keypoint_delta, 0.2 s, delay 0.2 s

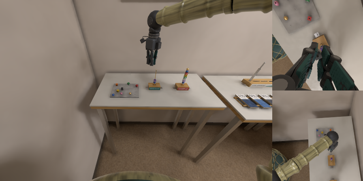R 101 277 659, -1 100 0, 69 0 72, 12. Camera 497, 0 62 78, 100 0 0

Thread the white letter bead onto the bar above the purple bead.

R537515512504500503499499496
